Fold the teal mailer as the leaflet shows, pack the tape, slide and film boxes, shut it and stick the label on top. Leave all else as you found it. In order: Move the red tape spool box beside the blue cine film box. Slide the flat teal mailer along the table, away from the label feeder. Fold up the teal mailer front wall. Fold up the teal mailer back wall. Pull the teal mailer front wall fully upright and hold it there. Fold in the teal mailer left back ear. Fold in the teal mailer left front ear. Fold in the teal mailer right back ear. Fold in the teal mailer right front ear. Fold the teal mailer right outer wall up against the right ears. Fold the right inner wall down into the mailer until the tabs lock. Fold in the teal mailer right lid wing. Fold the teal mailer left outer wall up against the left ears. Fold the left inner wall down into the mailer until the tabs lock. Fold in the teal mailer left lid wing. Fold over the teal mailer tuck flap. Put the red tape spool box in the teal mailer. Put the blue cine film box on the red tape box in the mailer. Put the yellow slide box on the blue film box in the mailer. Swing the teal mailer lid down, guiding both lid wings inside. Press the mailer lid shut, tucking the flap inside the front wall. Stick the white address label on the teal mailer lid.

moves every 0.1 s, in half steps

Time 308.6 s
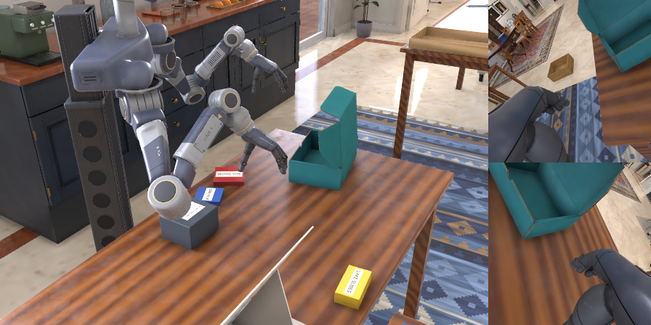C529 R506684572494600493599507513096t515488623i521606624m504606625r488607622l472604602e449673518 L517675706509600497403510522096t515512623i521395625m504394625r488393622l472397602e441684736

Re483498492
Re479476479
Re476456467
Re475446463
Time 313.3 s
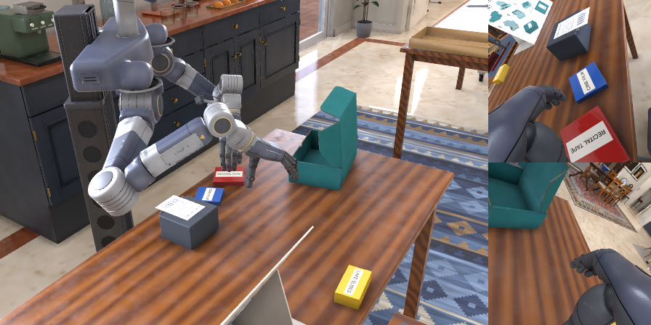C529 R511674539510599503595490529096t515488623i521606624m504606625r488607622l472604602e418661508 L479696609500600500503500600096t515521618i521385619m504384620r488384616l472387596e474685702

hold
L500526504
L500550504500502500500e482516504
L500560504
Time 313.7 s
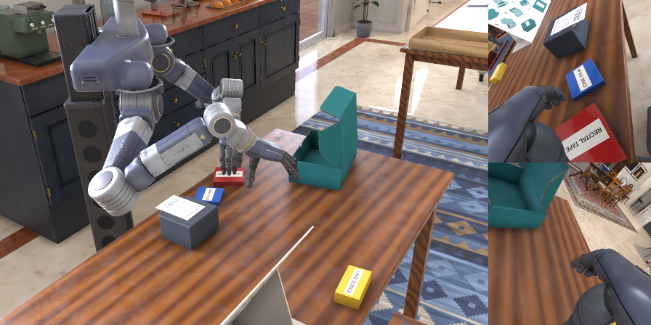C529 R511674539510599503595490529096t515488623i521606624m504606625r488607622l472604602e418661508 L479701610500600500504500600096t515521618i521385619m504384620r488384616l472387596e471687704

L502556504500502500500
L502548504
L502536504
L501520502
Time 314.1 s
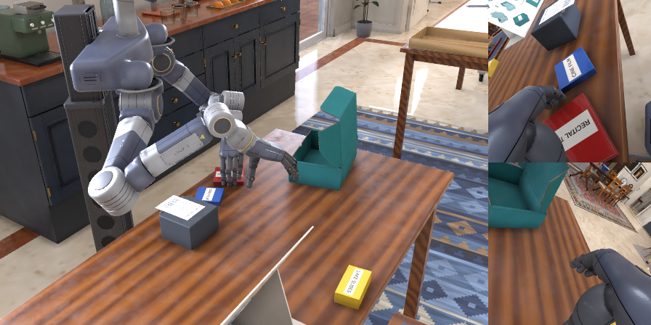C529 R511674539510599503595490529096t515488623i521606624m504606625r488607622l472604602e418661508 L479711610500600500504500600096t515521618i521385619m504384620r488384616l472387596e465691705

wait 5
L502502504
hold
hold
hold
Lt500493505i500507505m500508505r500509505l500508506
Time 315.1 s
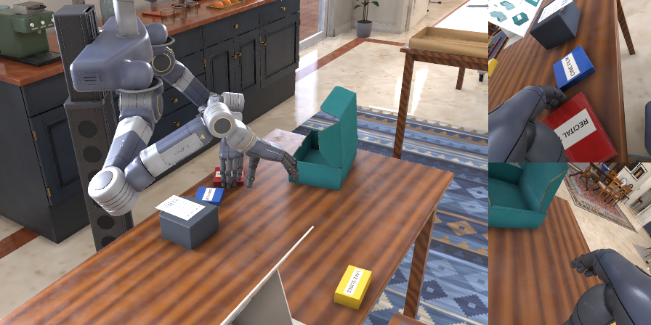C529 R511674539510599503595490529096t515488623i521606624m504606625r488607622l472604602e418661508 L479712610500600500504500600096t515521618i521385619m504384620r488384616l472387596e465692705

Lt500489506i500510506m500512506r500512505l500510507
Lt500487505i500513505m500512504r500512504l501511507
Lt500487503i500514503m500513502r500510501l501510505
Lt500493501i500505501m500511501r500512500l501509504
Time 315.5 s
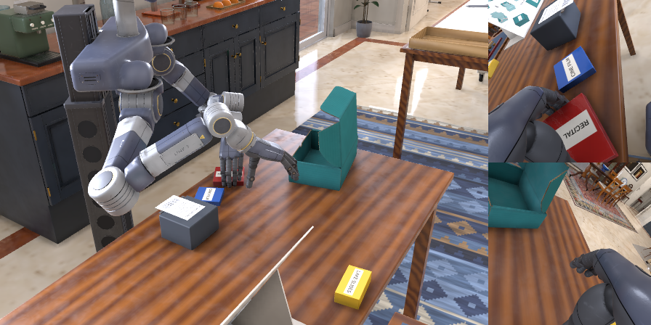C529 R511674539510599503595490529096t515488623i521606624m504606625r488607622l472604602e418661508 L479711610500600500504500600096t515509624i521398625m504395625r488398621l472401605e465692705

Lt500505499i500495499m500512501r500501500l500502501
Lt500499500i500504501m500499500r500501500
Lt499490502i500509502m500498500r500502501l500499500
Lt500482503i500512502m500499500
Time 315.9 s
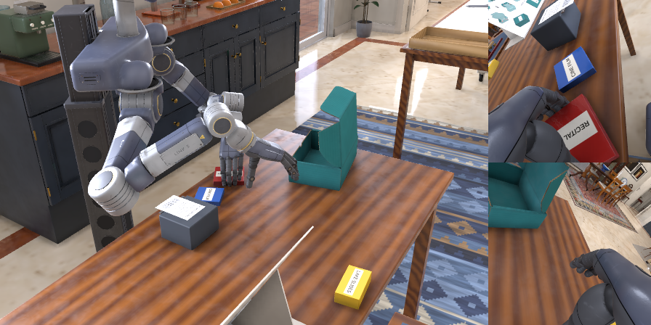C529 R511674539510599503595490529096t515488623i521606624m504606625r488607622l472604602e418661508 L479711610500600500504500600096t515513622i521400625m504399625r487400621l472403606e465692705

Lt500484504i500508502
Lt500482504i500511501m500504501r500502500l500503501
L501506502t500485503i500512501m500505501
hold
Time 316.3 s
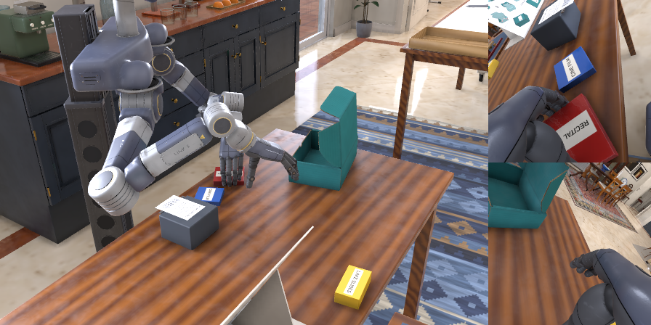C529 R511674539510599503595490529096t515488623i521606624m504606625r488607622l472604602e418661508 L479711610500600500504500600094t515509624i521400625m504399625r487400621l473406607e465692705

Lr500503501
hold
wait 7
L502494504
L502472504
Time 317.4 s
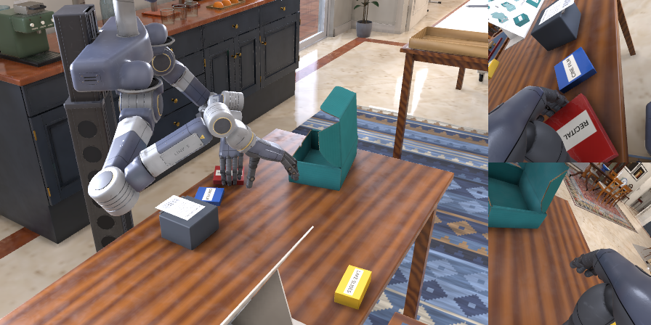C529 R511674539510599503595490529096t515488623i521606624m504606625r488607622l472604602e418661508 L479710610500600500504500600094t515509624i521401625m504400625r487401622l473406607e465691705

L501446502
L501428502
L501426502
L503436503e548456480
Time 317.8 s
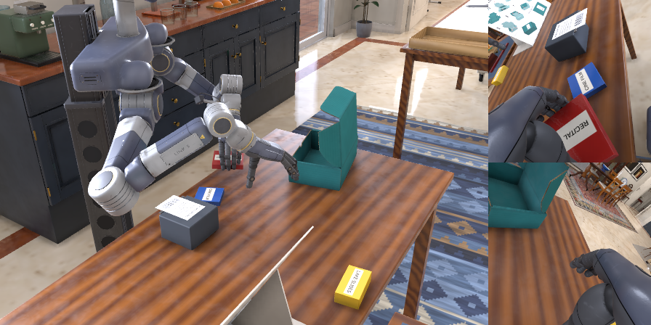C529 R511674539510599503595490529096t515488623i521606624m504606625r488607622l472604602e418661508 L479695610500600500504500600094t515509624i521401625m504400625r487401622l473406607e473685703

L502456504
L501482502m500502500r500501500
L501498502
hold
hold
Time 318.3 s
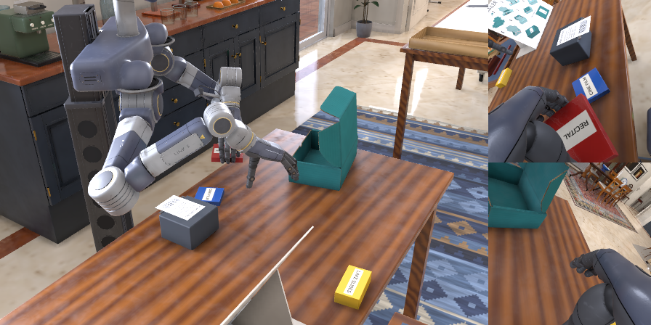C529 R511674539510599503595490529096t515488623i521606624m504606625r488607622l472604602e418661508 L479690610500600500504500600094t515509624i521401625m504400625r487400622l473406607e477681702

hold
L503504503
hold
L503504503
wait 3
L529500515497480497500
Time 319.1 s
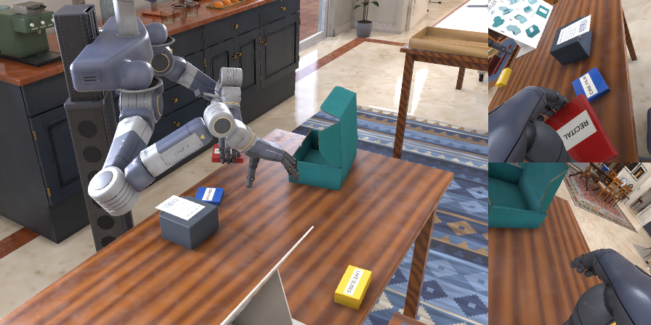C529 R511674539510599503595490529096t515488623i521606624m504606625r488607622l472604602e418661508 L479691610500600500504500600094t515509624i521401625m504400625r487400622l473406607e477681702

L559496533494460496500
L584492545489442496500
L600490551488430492500
L609490556488424492500
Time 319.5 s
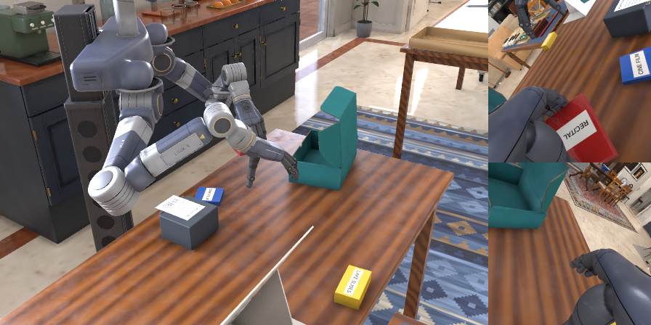C529 R511674539510599503595490529096t515488623i521606624m504606625r488607622l472604602e418661508 L498688620506600494458508590094t515509624i521401625m504400625r487400622l473406607e471685708

L609490556488422492500e491506509
L609490556490422492500e500502500
L605490553490426492500e507498490
L590494545490436493500t501485503i499512502e512496483
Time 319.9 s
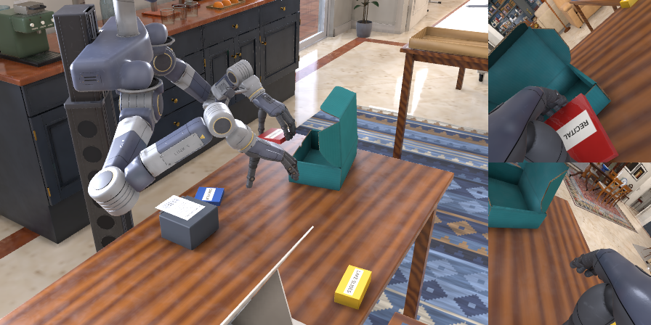C529 R511674539510599503595490529096t515488623i521606624m504606625r488607622l472604602e418661508 L521686631515598491417518553094t515509624i521401625m504400625r487400622l473406607e468687710

L570496534493450494500e516494482
L540498519496472495500e514494487
L514500507e511496491
hold
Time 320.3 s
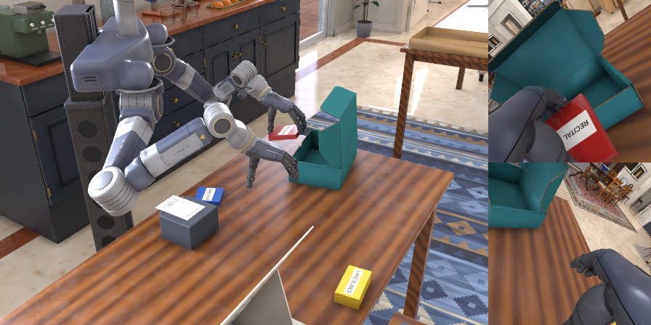C529 R511674539510599503595490529096t515488623i521606624m504606625r488607622l472604602e418661508 L528685635519598492409521537094t515509624i521401625m504400625r487400622l473406607e469687709

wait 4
L501504502
hold
L501502502
hold
Lt499485503r501502500
L516504497
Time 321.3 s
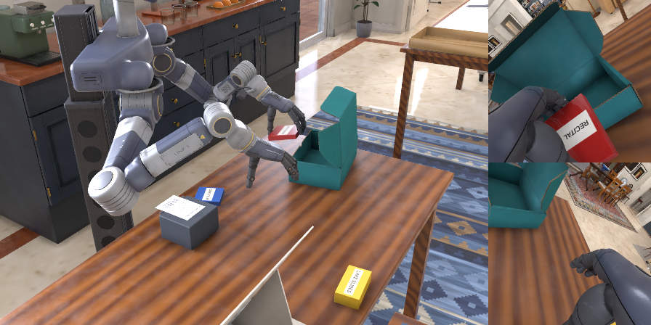C529 R511674539510599503595490529096t515488623i521606624m504606625r488607622l472604602e418661508 L528685634519598492410521538094t515509624i521401625m504400625r488401622l473406607e469687709

L544506485501500502500
L569510473
L585510466501502502500
L593512462502502504500
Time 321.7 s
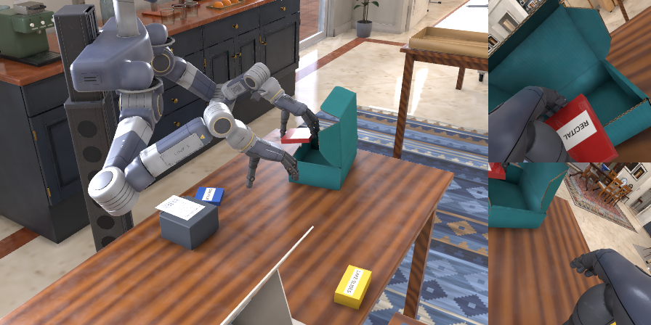C529 R511674539510599503595490529096t515488623i521606624m504606625r488607622l472604602e418661508 L538686630518598493410520538094t515510624i521401625m504400625r488401621l473406607e476682704

L595510463e551450453
L580522468501500506500e541456455
L556542479504500514500
L533560490507500516500
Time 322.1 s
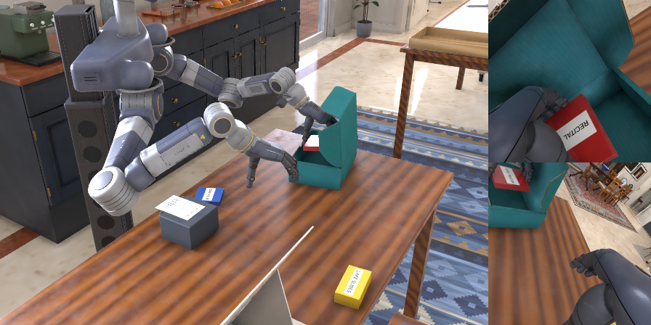C529 R511674539510599503595490529096t515488623i521606624m504606625r488607622l472604602e418661508 L557692622511599495409512539094t515510624i521401625m504400625r488401621l473406607e484673695

L514566498507500515500
L504568500506500513500
L503566501504500509500
L503556501502500505500
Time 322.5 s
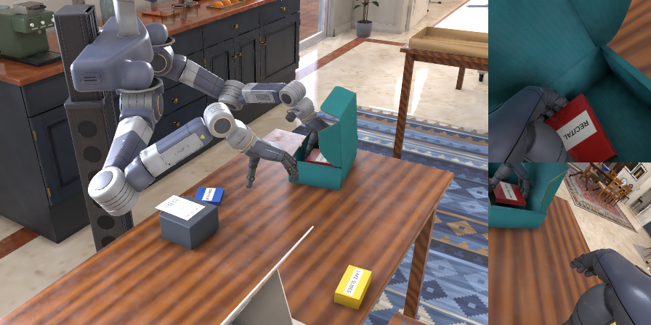C529 R511674539510599503595490529096t515488623i521606624m504606625r488607622l472604602e418661508 L558706621501600500408501540094t515510624i521401625m504400625r488401621l473406607e484674691

L503542503
L502526504t501485504r499502500
hold
L501508502
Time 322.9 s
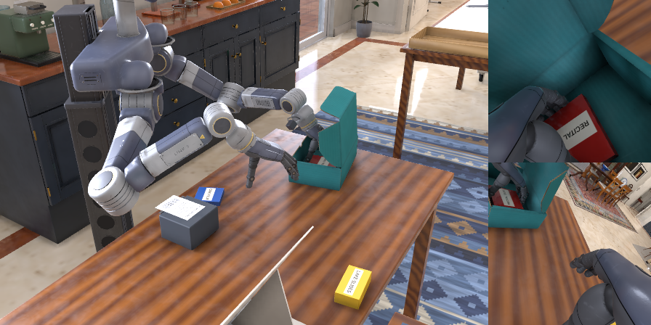C529 R511674539510599503595490529096t515488623i521606624m504606625r488607622l472604602e418661508 L559711622501600500408501540095t515510624i521401625m504400625r487401621l473406607e483676690

hold
hold
L503504501
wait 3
L503502501
hold
hold
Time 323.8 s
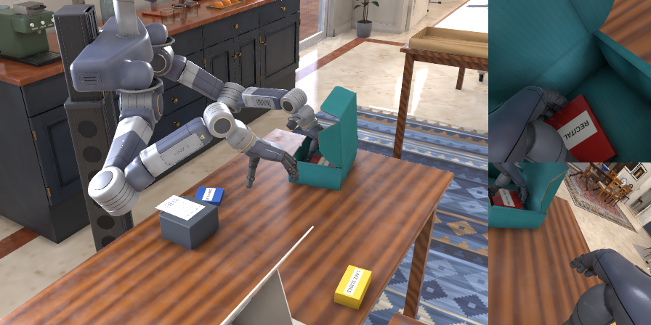C529 R511674539510599503595490529096t515488623i521606624m504606625r488607622l472604602e418661508 L559711621500600500408500539095t515510624i521401625m504400625r487401621l473406607e484676690

hold
L501504502t500489503i500508501m500501500
Lt500497501i500502501r500501500
Lt500501500i500499500m500499500r500499500l500499500
Lt500502499i500498500m500498500r500497500l500498499
Lt500502499i500498500m500496500r500496500l500497499
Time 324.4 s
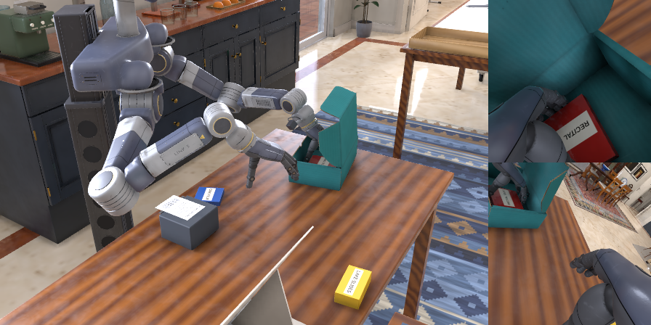C529 R511674539510599503595490529096t515488623i521606624m504606625r488607622l472604602e418661508 L559711621500600500408500539096t515513623i521398625m504399625r487399621l473405607e484676690

Lt500503499i500497500m500494500r500495500l500496498
Lt500504498i500493498m500491499r500492499l500493496
Lt500501499i500495498r500494499l499488493
Lm500498499
